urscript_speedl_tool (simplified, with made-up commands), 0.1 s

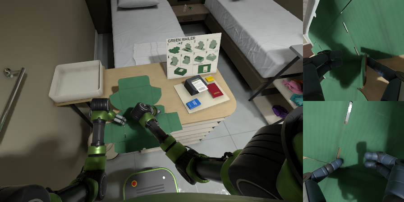R -5 862 388, -1 100 6, -82 3 -57, 47, tips 0 -33 128, 12 31 129, -12 31 130. L -194 822 351, 51 85 -9, -78 51 37, 47, tips 0 33 130, 12 -31 131, -12 -31 131. Base. Head -10 58. Camera 864, 0 85 53, 100 0 0

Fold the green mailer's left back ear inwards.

right: speedl(in_tool([0.000, 0.000, 0.000, 0.00, 0.00, 0.00]), a=5)
right: rq_move(161)
right: set_thumb([0.000, 0.006, 0.011])
right: set_index([0.000, 0.000, 0.000])
right: set_middle([0.000, 0.000, 0.000])
left: speedl(in_tool([-0.028, -0.101, 0.036, 0.05, -0.38, -0.36]), a=5)
left: rq_move(161)
left: set_thumb([0.000, 0.000, 0.000])
left: set_index([0.000, 0.000, 0.000])
left: set_middle([0.000, 0.000, 0.000])
set_base([0.000, 0.000, 0.00])
set_head([0.00, 0.00])
